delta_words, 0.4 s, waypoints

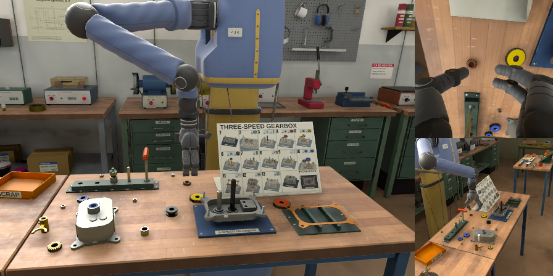R -59 483 1072, 0 100 -2, 17 -2 -99, 49, tips 0 -42 170, 15 30 161, -15 29 161. Base. Camera 552, 1 31 95, 100 -2 0

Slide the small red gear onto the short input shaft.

R left 5 down 38 away 34 tipaway 1 ccw 1 close 20t500515489i500494499m500494500 B500500500
